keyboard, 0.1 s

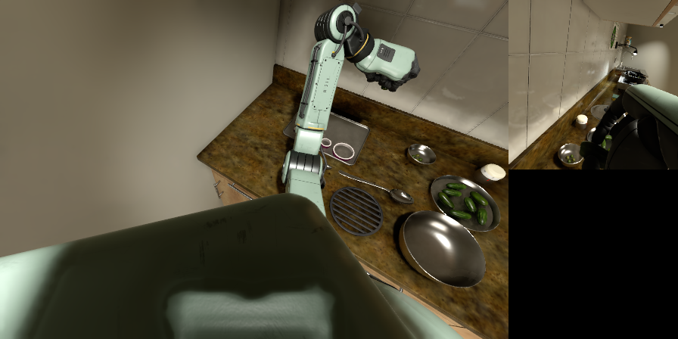R 395 358 528, 47 84 27, 81 -28 -52, 9, tips 23 36 129, 24 75 131, 9 54 76, -13 52 67. Base. Head 76 58. Camera 1526, 0 85 53, 100 0 0

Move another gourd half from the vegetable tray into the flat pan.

> x9 B -3 0 -2.6
